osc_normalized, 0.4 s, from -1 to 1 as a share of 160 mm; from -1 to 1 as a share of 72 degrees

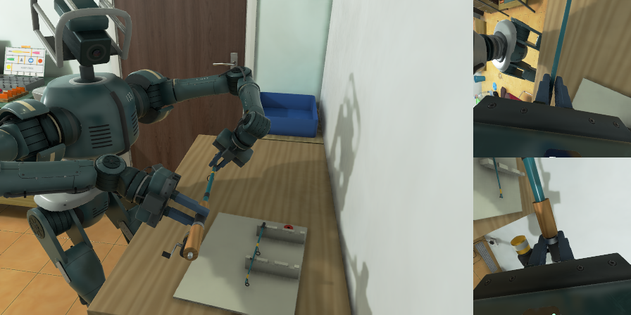R 554 -180 253, 87 31 -38, 27 34 90, 21. L 366 155 178, -64 -2 -77, 73 28 -62, 11. Base. Camera 932 -688 699, -45 78 -44, 86 51 3

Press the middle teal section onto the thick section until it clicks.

[0.000, 0.000, 0.000, 0.000, 0.000, 0.000, 1.00, 0.000, 0.000, 0.000, 0.000, 0.000, 0.000, 0.28, 0.000, 0.000, 0.000]
